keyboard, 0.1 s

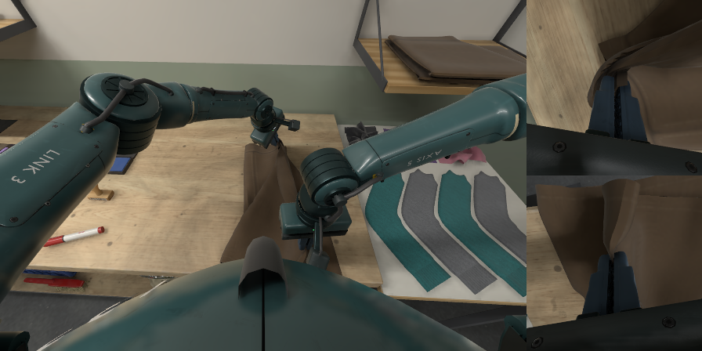R 86 425 183, 0 100 -1, -100 0 -8, 3. L 37 462 550, 25 88 40, -50 47 -73, 3. Base. Head 0 49. Camera 1185, 0 76 65, 100 0 0

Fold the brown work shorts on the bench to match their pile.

R> d3 f3 s1 x3 L> d1 f2 k1 q3 l1 x3
